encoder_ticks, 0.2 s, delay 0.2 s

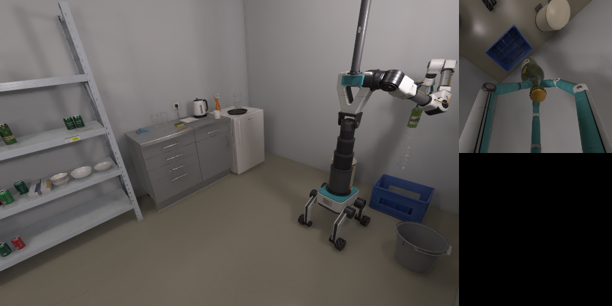R joints 51 29 -13 92 -135 116 173, 635 -226 1069, 28 15 -95, 86 41 32, 21, tips 0 -14 199, 14 10 199, -16 11 199. Torso joints 416. Base. Camera -1537 -751 1518, 48 77 -41, 82 -56 -10
2630,2381,1903,3090,514,3369,4017,21,0,-14,199,14,10,199,-16,11,199,416,0,0,2048

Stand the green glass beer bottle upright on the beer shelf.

2670,2395,1869,3109,527,3375,3981,22,0,5,192,-24,-4,181,22,-7,180,417,0,0,2048
